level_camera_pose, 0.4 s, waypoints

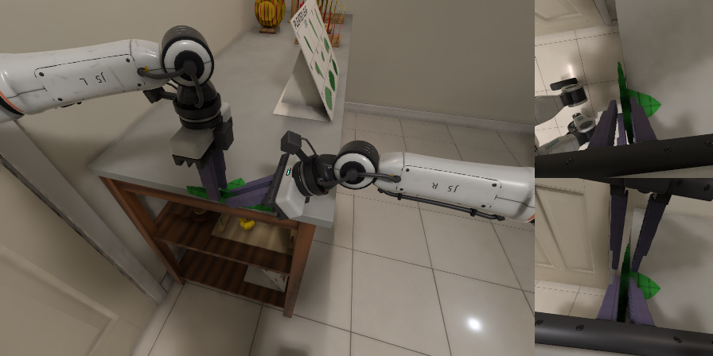R -69 389 318, -79 57 22, 26 0 97, 15. L -104 367 326, 0 100 0, 27 0 96, 25. Base. Head 10 46. Camera 406, 0 72 70, 100 0 0
R483597330421557522526500597015 L474592331500600500527500596025 B500500500 E500500

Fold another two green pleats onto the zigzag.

R483597330421558521526500596008 L473594332500600500527500596030
